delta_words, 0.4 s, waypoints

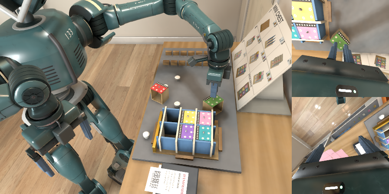R -236 449 312, 0 100 0, 60 0 80, 110. L 185 588 630, 0 100 -1, 38 1 92, 20. Base. Camera 706, -8 68 73, 99 11 0

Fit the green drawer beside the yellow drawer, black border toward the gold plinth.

R right 0 L down 27 tipaway 0 B500500500
